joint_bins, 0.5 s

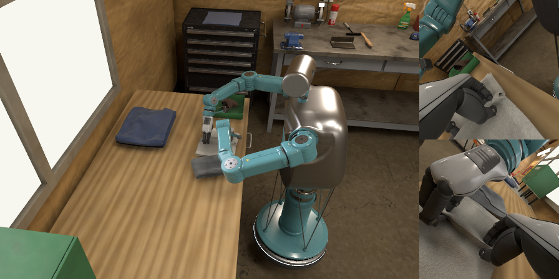R joints 92 29 -89 81 106 -55 -43, 554 -55 839, 0 0 -100, 7 100 0, 15, tips 16 33 123, 21 63 124, 4 63 124. L joints 82 20 -80 101 83 -60 -18, 436 -50 838, 0 0 -100, 6 100 0, 6, tips 15 -40 122, 21 -61 124, 4 -63 124. Torso joints 213. Base. Camera 299 1286 1979, 14 -76 -64, -98 -19 1

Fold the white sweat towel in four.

128 126 128 126 127 128 129 0 130 144 119 128 116 123 128 121 125 127 131 128 130 128 128 127 0 129 122 124 128 133 126 128 132 127 128 128 128 128
